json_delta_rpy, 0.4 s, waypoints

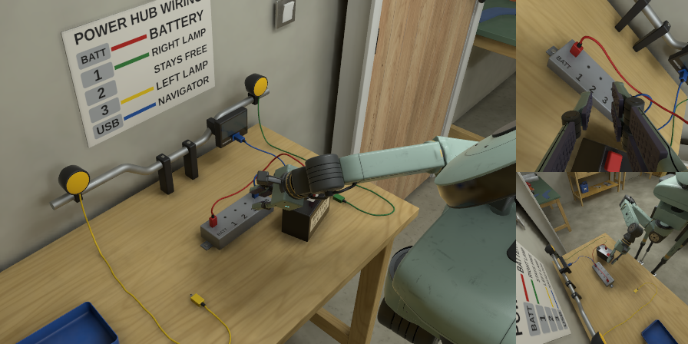R 666 -45 987, 71 0 -70, 49 -71 50, 24. Camera 19 647 1823, 54 -57 -62, -72 -69 0

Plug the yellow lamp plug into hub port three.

{"arm": {"position": {"x": -17.5, "y": 66.2, "z": -5.4}, "rotation": {"roll": -25.4, "pitch": 8.5, "yaw": 26.9}}}
